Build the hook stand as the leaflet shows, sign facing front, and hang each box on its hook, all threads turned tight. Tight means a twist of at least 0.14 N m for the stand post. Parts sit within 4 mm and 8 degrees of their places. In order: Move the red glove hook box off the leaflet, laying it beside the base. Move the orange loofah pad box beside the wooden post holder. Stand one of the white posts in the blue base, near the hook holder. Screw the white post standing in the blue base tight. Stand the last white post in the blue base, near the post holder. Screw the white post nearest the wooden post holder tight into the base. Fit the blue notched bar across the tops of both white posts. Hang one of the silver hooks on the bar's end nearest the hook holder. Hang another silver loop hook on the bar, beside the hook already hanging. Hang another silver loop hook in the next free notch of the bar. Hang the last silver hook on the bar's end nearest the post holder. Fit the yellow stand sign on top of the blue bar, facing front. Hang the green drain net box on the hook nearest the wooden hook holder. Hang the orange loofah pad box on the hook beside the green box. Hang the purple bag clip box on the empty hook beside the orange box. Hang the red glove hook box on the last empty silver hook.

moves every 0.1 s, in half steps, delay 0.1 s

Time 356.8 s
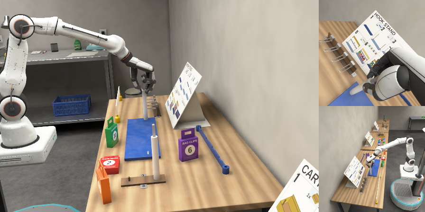C518 R470611657501600501588499547010t529551677i527587678m505578678r486559588l469557580e350517600

Rt504498500i501503500m496501501
Rt500497500i504501500m497503500
Rt492496500i509497500m503508500
Rt484496500i512491500m510511500
Rt482499500i511487500m514511500
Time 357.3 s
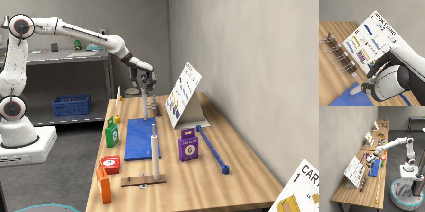C518 R470611658500600501589499547017t528547676i534588677m503583678r486559588l469557580e350517600

Rt487503500i505488500m511505500
Rt496509499i498490499m506497499
Rt504516497i493491498m500490498
Rt507519495i493492497m498488496
Rt510516496i495496498m497487496
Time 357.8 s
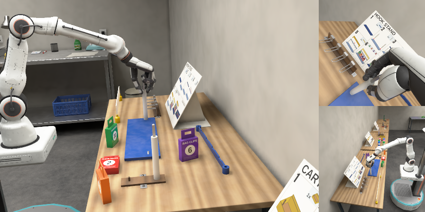C518 R470611658500600501589499547010t513551676i539574677m516589678r486559588l469557580e350517600

Ri496497498
Rt511516495i496497498m495487496
Rt511517494i495497497m494487495
Rt511518494i494496497m494486496
Rt510519494i493496496m495486496
